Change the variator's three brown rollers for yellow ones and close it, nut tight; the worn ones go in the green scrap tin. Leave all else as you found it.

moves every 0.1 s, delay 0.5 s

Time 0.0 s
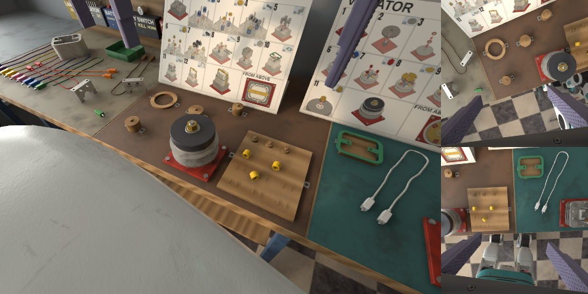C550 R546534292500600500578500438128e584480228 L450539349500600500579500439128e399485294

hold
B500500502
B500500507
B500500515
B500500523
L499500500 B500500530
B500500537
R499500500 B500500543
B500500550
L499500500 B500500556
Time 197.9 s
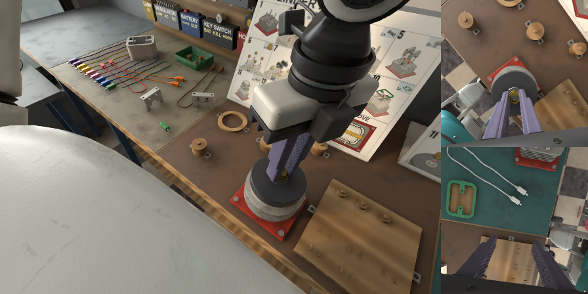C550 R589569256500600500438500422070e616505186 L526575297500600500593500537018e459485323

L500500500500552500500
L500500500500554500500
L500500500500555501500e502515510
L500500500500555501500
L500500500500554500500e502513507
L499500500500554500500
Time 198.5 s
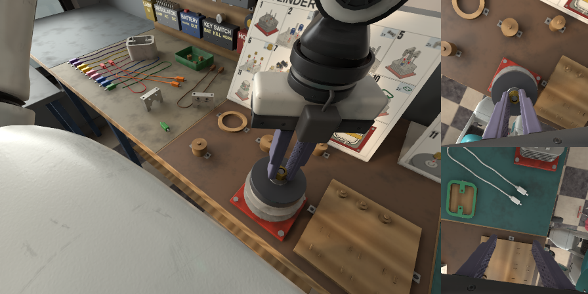C550 R589569256500600500438500422070e616505186 L526576297500600500596500473018e459492328

L499500500500555500500
L499500500500555500500e503513506
L499500501501555500500
L499500501501555500500
L500500501500555500500e503512504
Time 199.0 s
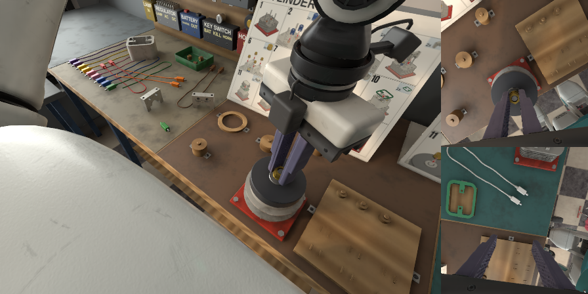C550 R589569256500600500438500422070e616505186 L526576297500600500527500404018e460500333

L500500501500555500500
L500500501501555500500
L500500501501554500500e502510504
L500500501500554500500
L500500502500555500500
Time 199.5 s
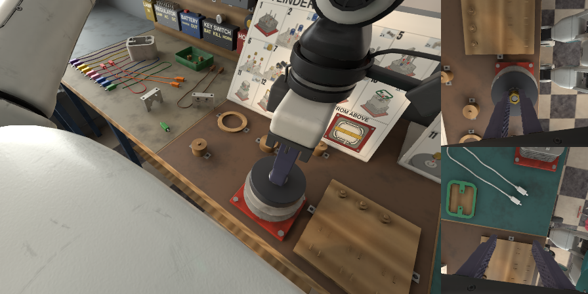C550 R589570256500600500438500422070e616505187 L526576297500600499431499428018e462507336

L500500502500555499500e502510502
L500500501501555499500
L501500501500555499500
L501500501500555500500e502509502
L501500501500554500500
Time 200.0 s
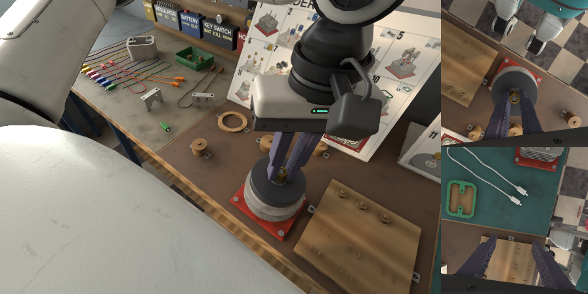C550 R589569257500600500438500422070e616505187 L526576297500600499402500522018e463514339

L501500501500552499500
L501500501500548499513
L501500501500533500500e501504501
L501500501500516500500
L501500500500506500500
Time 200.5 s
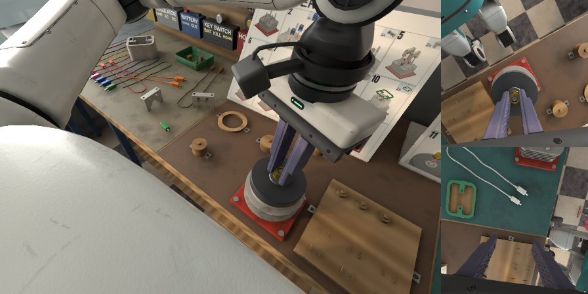C550 R589569256500600500438500422070e616505187 L526576297499600500468500595018e465519340

L500500499
hold
hold
hold
hold
